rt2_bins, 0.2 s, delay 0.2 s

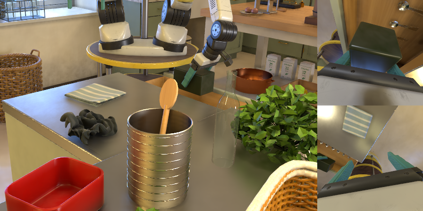R 536 -196 460, 0 0 -100, 0 -100 0, 110. L 487 219 164, -36 -35 -86, 71 -70 0, 85. Camera 2076 65 687, -93 1 -37, 0 100 3

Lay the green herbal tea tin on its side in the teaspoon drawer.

0 128 128 128 128 128 128 0 128 128 99 128 128 128 93
